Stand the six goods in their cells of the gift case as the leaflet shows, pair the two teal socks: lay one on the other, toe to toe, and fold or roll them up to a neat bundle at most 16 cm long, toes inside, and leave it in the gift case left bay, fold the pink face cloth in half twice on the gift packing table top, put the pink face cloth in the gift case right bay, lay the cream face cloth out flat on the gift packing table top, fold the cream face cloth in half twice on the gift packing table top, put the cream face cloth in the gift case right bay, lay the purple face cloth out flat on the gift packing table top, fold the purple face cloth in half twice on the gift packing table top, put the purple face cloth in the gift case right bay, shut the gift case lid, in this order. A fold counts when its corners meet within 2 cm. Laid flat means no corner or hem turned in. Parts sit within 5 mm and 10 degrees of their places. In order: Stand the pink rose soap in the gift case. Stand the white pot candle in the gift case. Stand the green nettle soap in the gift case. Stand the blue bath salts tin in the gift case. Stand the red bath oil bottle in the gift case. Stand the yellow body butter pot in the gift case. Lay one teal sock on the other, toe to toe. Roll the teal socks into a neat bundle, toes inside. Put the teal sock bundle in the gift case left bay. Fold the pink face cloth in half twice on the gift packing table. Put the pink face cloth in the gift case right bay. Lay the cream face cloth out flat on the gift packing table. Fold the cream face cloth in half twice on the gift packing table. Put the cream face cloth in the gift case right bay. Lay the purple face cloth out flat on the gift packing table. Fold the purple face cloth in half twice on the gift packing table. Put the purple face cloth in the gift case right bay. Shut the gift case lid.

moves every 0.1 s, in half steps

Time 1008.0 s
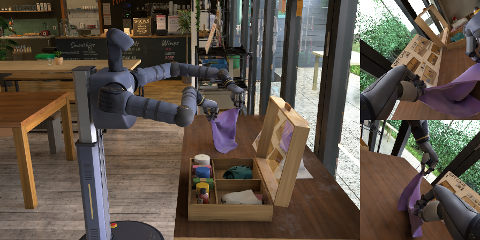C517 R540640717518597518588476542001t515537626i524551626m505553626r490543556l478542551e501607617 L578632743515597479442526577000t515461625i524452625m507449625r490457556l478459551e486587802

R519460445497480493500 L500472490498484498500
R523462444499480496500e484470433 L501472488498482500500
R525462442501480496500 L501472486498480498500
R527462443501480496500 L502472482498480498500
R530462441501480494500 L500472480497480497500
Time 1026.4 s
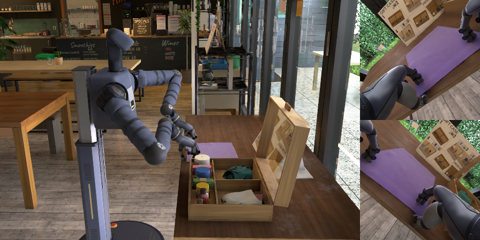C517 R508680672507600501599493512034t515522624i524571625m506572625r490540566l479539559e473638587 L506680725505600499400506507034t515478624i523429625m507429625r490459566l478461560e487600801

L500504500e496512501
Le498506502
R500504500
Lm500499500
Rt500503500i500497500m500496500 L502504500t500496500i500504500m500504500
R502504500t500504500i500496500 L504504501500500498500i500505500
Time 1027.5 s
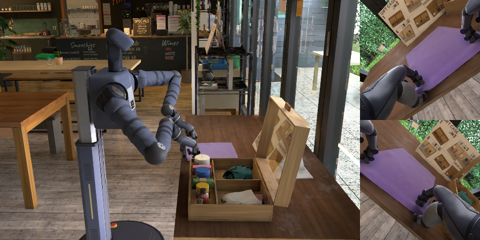C517 R509680672506600501599493513022t515527624i524564625m506564625r490540566l479539559e474638587 L507680725506600499400507507020t515472624i523437625m506437625r490459566l478461560e486601801

R510502502499502504500t500505500i500496500m500496500 L510502500501500504500t500495500i500505500m500504501
R510500502498502508500t500505500i500496500m500496500 L510500500501500506500t500495500i500505500m500504501
R510500500497500512500t500505500i500496501m500496501 L510500500501500513500t500495500i500505500m500504500
R510500500499498514500t500505500i500496501m500497501 L510500500501500515500t500495500i500505500m500505500
R506500501500500510500t500505500i500496500m500496501 L506500499500500510500t500494500i500505500m500505500
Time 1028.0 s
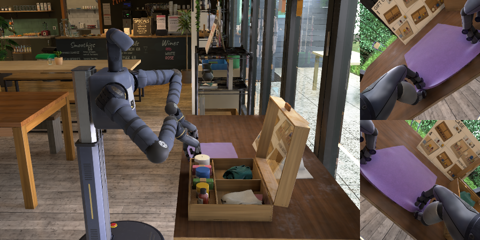C517 R511680672500600500599500512010t515533624i524558625m506557625r490540566l479539559e476637589 L509680724499600500400499507009t515467625i524444626m506443625r490459566l478461560e487598801

Rt500505500i500495500m500496500 Lt500493499i500506500m500505500
Rt500506500i500494500m500495500 L500502500t500491499i500506499m500505500
R500502500t500506500m500495500 Lt500496499i500507499m500506500
Ri500493498m500494499 Lm500506499
Rt500504499m500493499 Lt502486496i498506498m499504498l501500499
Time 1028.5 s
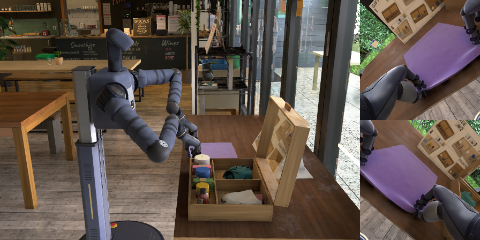C517 R512679673497600500599503512003t515534626i525552626m507553627r490540566l479539559e476637589 L510679724497600500400497507003t514467626i524451625m507449626r490459566l478461560e487598801

Rt500514496i498493498m499494497 Lt502477493i497508497m499507496r500500497l501500497
Rt501522493i496491497m499492495r500500497l501501498 Lt503471490i496510496m498509494
Rt502528489i495488495m498490493 Lr500500497
Rr500500497l501501497 Lr500500497l501500497
Ri496487495r500500497l500500497
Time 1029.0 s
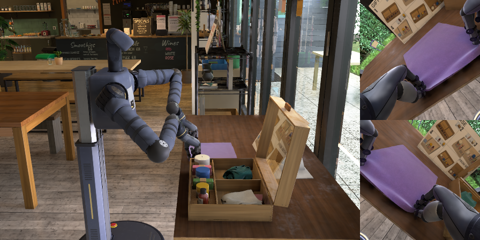C517 R511679673497600500599503512001t515536626i524552626m505551625r490540563l479540557e476637589 L510679724497600500400497507000t513465626i523451625m505449625r490459562l479461557e487598801

Rr500500497 Lr500500497
R500502498r500500497l500500498 Lm501510495r500500497l500500498
R502498498498500498500r500500497l500501498 L502498500500500498500l500500498
R505494497499500494500l500501498 L506492499499500494500r500499497l500500498
R509486498500500490500r500501498l500501498 L509484498498500489500l500499498
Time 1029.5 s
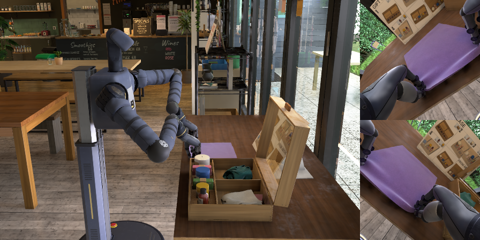C517 R512679673499600500599501512000t515536626i523552626m505551625r490540559l479540553e476637589 L511679724499600500400499507000t513465626i523451625m507448626r491459558l479461553e487598801

R513478497503500488500r500501498l500501498 L513478499499500487500
R519472498503500488500t503526490e508484494 L518472500500500490500r499499499e502484500
R525470497r500501499 L525468499499500494500r499499499l500499499e500478498
R530468496l500501499 L530468496e502474498
R533466497r499502499e510490500 L533468497500500500500r500499499e502474498
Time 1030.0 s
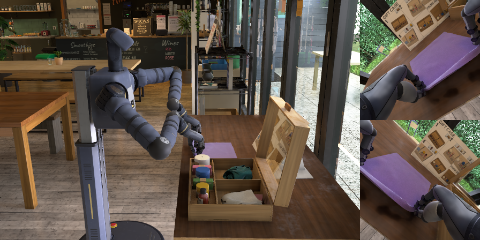C517 R518671672506600501599494512000t514536626i523552626m505551625r490541557l478541551e478632588 L516671724506600499400506507000t514465626i523451625m507448626r490458556l478459551e486593801

R533468497500500502500e518480504 L533466497502500502500r500499499l500499500
R533466497499500504500e520474504 L533466499501500504500
R531464497499500504500e519476506 L533466499501500504500
R531466499499500506500 L531466499501500504500
R533468499499500506500 L533468497501500506500
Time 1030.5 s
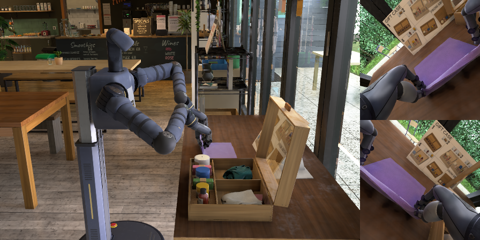C517 R527662671502600501599498512000t515536626i523552626m505551625r490543556l478542551e483627590 L525662723502600500400502507000t514465626i523451625m507448626r490457556l478458551e487586801

R535472498499500506500 L537472498501500506500
R540478497500500508500 L539478499500500508500
R544482495500500510500 L544482497500500510500
R546490496497500512500 L546490496501500513500
R546496496497500512500 L546498496501500513500e518486475
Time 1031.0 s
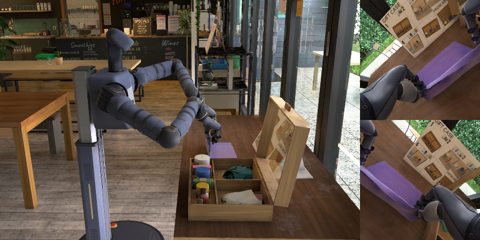C517 R538657671494600499599506512000t515536626i523552626m505551625r490543556l478542551e488622593 L536657722493600500400493507000t514465626i523451625m507448626r490457556l478458551e489582797

R546506496499500514500 L548504498501500513500
R546512496499500514500 L546510498501500513500
R544518497499500512500 L542518497499500512500
R542520497498500510500 L542522497499500512500
R540524497498500510500 L539526499502500511500
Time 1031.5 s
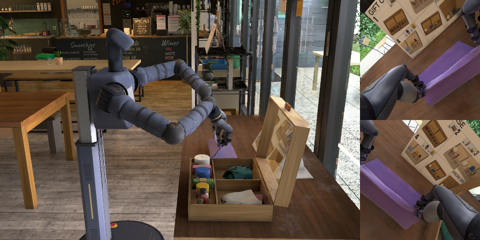C517 R549660670481598498598519512000t515536626i523551626m505551625r490543556l478542551e492621600 L548660722481598501402481507000t514465626i523451625m507449625r490457556l478458551e494583790

R538528496498500510500 L537528498502500511500
R535530498500500510500 L537530498500500510500
R533528499500500510500 L535528500500500510500e517512471
R529526498498500508500 L527526500500500508500e514512474
R521522499499500506500 L520520500501500504500
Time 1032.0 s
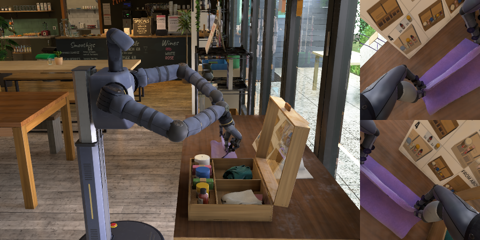C517 R559668669471596497595529511000t515536626i523551626m505551625r490543556l478542551e495621608 L557668721471596501405471507000t514465626i523451625m507449625r490457556l478458551e499587782

R513514499499500504500 L512516501501500504500
R506508499 L508508500
hold
R500502500 L500500500
hold
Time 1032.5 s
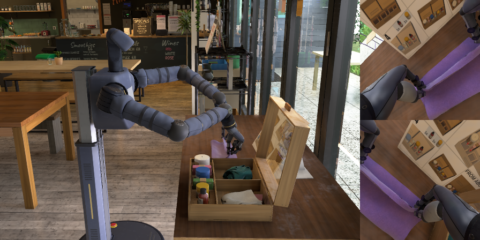C517 R560670669470595497595531511000t514536626i523551626m505551625r490543556l478542551e496621610 L559670721469595502405469507000t514465626i523451625m507449625r490457556l478458551e500589780

hold
R496494501e499492494 L496496501
R492490500500500498500 L489492502500500498500
R485486501501500496500 L481486502501500496500
R477484501499500494500 L477482503499500494500
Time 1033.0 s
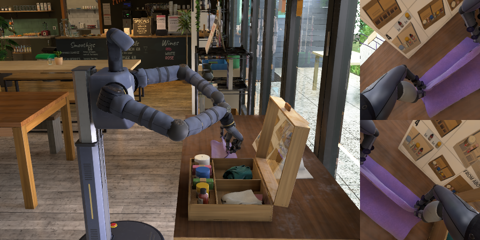C517 R559669669471596497595529511000t514536626i523551626m505551625r490543556l478542551e495621608 L557669721470595502405470507000t514465626i523451625m507449625r490457556l478458551e499588782

R473480502500500492500 L471478502500500492500
R470478504502500492500 L467476503500500492500
R470478504502500492500 L462476504500500492500
R470478504500500492500 L462480504500500492500
R470480506500500492500 L462480504498500489500
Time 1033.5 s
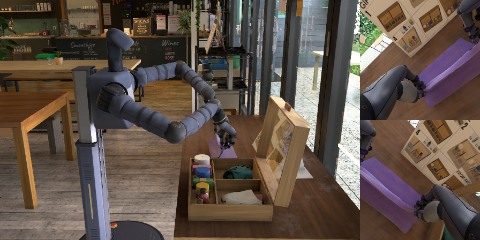C517 R552664670478598498597522511000t515536626i523551626m505551625r490543556l478542551e493621602 L549663722478597501403478507000t514465626i523451625m507449625r490457556l478458551e495584789

R470482506501498494500 L460482505499500487500e480484526
R470484504501498494500 L458484505499500487500
R470484504502500492500 L460486503500500490500
R474486505502500492500 L464488504500500492500
R479490503501500496500 L472492504500500492500
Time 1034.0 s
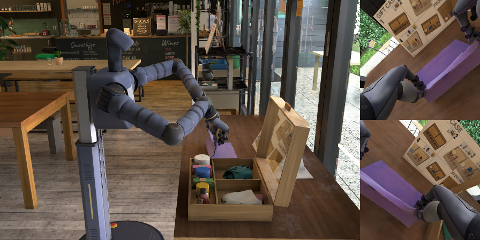C517 R544659672486599499598514512000t515536626i523552626m505551625r490543556l478542551e491621598 L538659723490599501401490507000t514465626i523451625m507448626r490457556l478458551e490581796

R487494503500500498500 L481494504499500494500
R493496503498500498500 L487498501
R496498499 L494498501
R498500500500500500500
L500500500
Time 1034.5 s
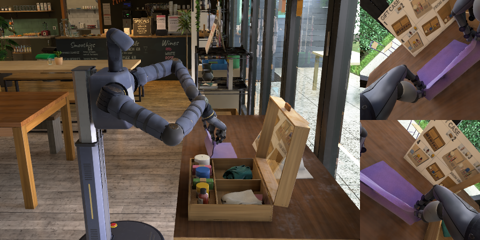C517 R542658672488599499599512512000t515536626i523552626m505551625r490543556l478542551e490622597 L535658724492600500401492507000t514465626i523451625m507448626r490457556l478458551e488581798

hold
hold
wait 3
R504500499 L506500501
R508500500500500502500 L512502501500500502500
R513504499499500504500 L518506500501500506500
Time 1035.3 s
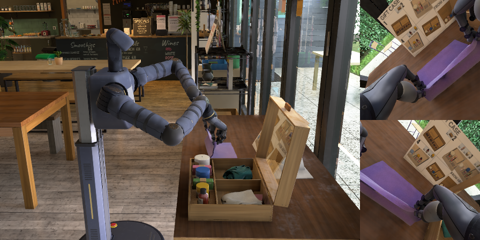C517 R543658672487599499598513512000t515536626i523552626m505551625r490543556l478542551e491621598 L536658724492600500401492507000t514465626i523451625m507448626r490457556l478458551e489582798

R516506500499500504500 L525508499502500509500
R523510499501500506500e508492510 L531510499502500511500e515496481
R527512500500500508500 L535514500500500510500e515498481
R529514500498500508500 L534518502500500510500
R528518502498500508500 L532522503502502511500
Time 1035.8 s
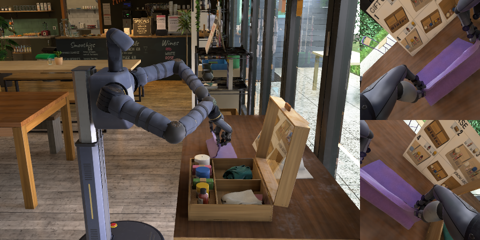C517 R548660672482598498598519512000t515536626i523551626m505551625r490543556l478542551e493620601 L543661724483599501402483507000t514465626i523451625m507449626r490457556l478458551e492582793

R528520502498500508500 L533522501502502511500
R529522500498500508500 L533524501500500510500
R529524500500500508500 L531524501500500510500
R528524502500500508500 L530524503500500508500
R524522501499500506500 L526520502501500506500
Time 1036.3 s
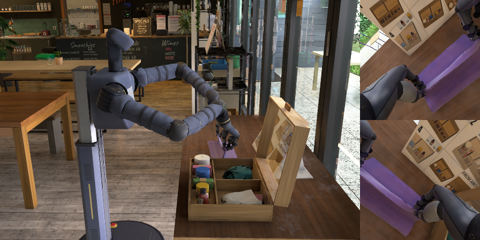C517 R556666673473596497596527512000t515536626i523551626m505551625r490543556l478542551e495621608 L552667724473596502404473507000t514465626i523451625m507449625r490457556l478458551e497586786

R518518500499500506500 L520516500501500506500
R513512499 L512510501
R508506500500500502500 L508508502502500502500
R502504500
hold
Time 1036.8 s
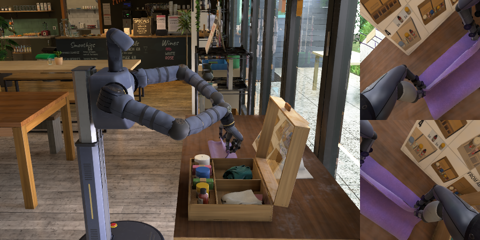C517 R560670673469595497594531511000t515536626i523551626m505551625r490543556l478542551e497621612 L556671724469595502405469507000t514465626i523451625m507449625r490457556l478458551e499589783

hold
hold
R500502498 L502502498
R503504497 L503504497
R503506495 L505506495
R503508495500500502500 L507508495500498502500
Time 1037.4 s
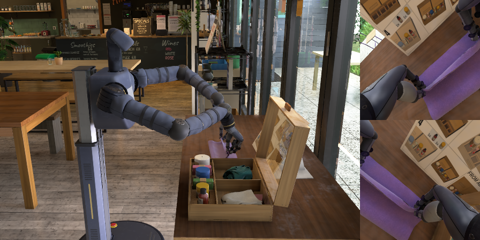C517 R560671672469595497594531511000t514536626i523551626m505551625r490543556l478542551e496621612 L557672724469595502405469507000t514465626i523451625m507449625r490457556l478458551e499589782

R506512493 L507510495
R506514493500500502500 L510512494500500502500
R506514493500500502500 L512512492
R506512493500500502500 L510510492502500502500
R506512493500500502500 L508508494502500502500e508500481
